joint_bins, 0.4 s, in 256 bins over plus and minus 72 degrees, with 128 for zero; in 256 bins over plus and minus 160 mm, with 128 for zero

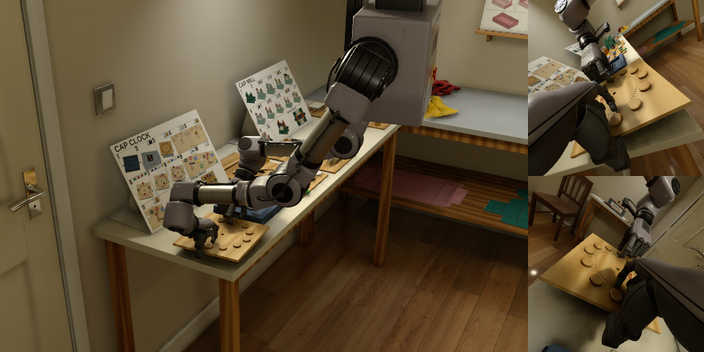R joints 13 -5 71 41 -76 -82, 464 -85 33, 2 17 -99, 25 95 17, 29, tips 15 16 108, 24 77 110, 5 43 74, -11 40 66, -27 38 59. L joints 24 -4 55 44 -82 -94, 483 90 33, -2 -17 -98, -2 98 -17, 29, tips 16 -16 109, 24 -77 110, 5 -43 74, -11 -40 66, -27 -38 59. Torso joints 696. Base. Camera -193 1593 1037, 29 -86 -42, -95 -32 0

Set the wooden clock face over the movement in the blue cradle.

128 128 128 128 128 128 53 128 133 128 127 121 128 128 128 128 128 128 128 128 128 128 128 128 127 128 128 128 51 128 122 128 128 135 128 128 128 128 128 128 128 128 128 128 128 128 128 128
